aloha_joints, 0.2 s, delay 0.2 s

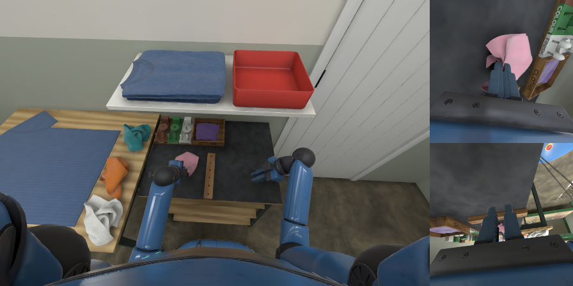R joints 12 2 110 41 -115 -85, 430 -157 89, 0 60 -80, -100 0 0, 15. L joints -6 -13 121 -1 -74 -88, 469 180 59, 56 -4 -83, 83 -6 56, 3. Torso joints 619. Head 3 54. Camera 103 4 794, 58 3 -81, 5 -100 0
[-0.104, -0.234, 2.119, -0.022, -1.290, -1.537, 0.03, 0.215, 0.035, 1.925, 0.708, -2.005, -1.490, 0.16, 0.619, 0.051, 0.950]

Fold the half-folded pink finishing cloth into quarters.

[-0.139, -0.274, 2.118, -0.068, -1.295, -1.442, 0.00, 0.215, 0.035, 1.925, 0.708, -2.005, -1.490, 0.16, 0.619, 0.053, 0.949]
